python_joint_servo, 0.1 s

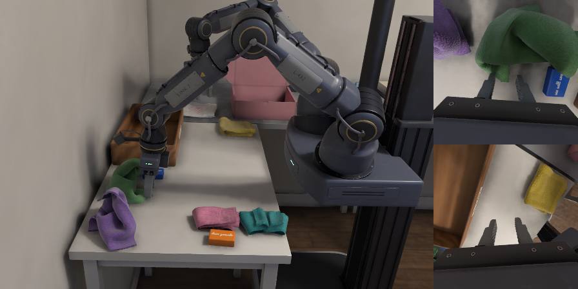R joints 38 43 65 98 -55 84 103, 451 -212 941, -8 0 -100, -87 -49 7, 35. L joints -11 57 -13 78 -14 42 13, 591 166 791, 11 0 -99, 0 -100 0, 40. Torso joints 481. Base. Camera 440 1113 1371, -3 -91 -42, -100 2 3
right.servo_j([0.670, 0.750, 1.139, 1.707, -0.956, 1.470, 1.801])
right.gripper.move(0.035)
left.servo_j([-0.191, 0.995, -0.232, 1.356, -0.239, 0.730, 0.221])
left.gripper.move(0.040)
torso.move(0.481)
base.move(0.000, 0.000, 0.000)

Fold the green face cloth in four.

left.servo_j([-0.191, 0.995, -0.232, 1.357, -0.240, 0.727, 0.221])
